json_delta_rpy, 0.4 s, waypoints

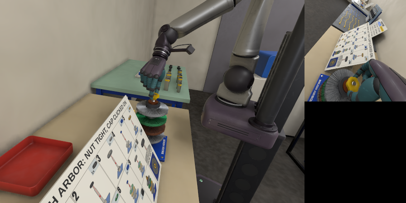R 318 270 241, 0 0 -100, -10 100 0, 18, tips 15 23 124, 15 70 126, 7 43 64, -10 41 57, -21 40 52. Base. Camera 61 796 478, 40 -82 -41, -87 -48 11

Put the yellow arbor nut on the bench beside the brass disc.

{"arm": {"position": {"x": 3.3, "y": -5.4, "z": 35.2}, "rotation": {"roll": 0.3, "pitch": 0.0, "yaw": -0.3}, "grip": 0.04, "thumb": {"thumb_x": 1.2, "thumb_y": 18.5, "thumb_z": -5.0}, "index": {"index_x": 2.6, "index_y": -20.6, "index_z": -6.0}, "middle": {"middle_x": 0.0, "middle_y": 1.8, "middle_z": -1.6}, "ring": {"ring_x": -0.6, "ring_y": 2.6, "ring_z": -1.6}, "little": {"little_x": 0.0, "little_y": 1.0, "little_z": -1.8}}, "base": {"forward": 0.2, "left": 0.2, "turn_left": 0.0}}
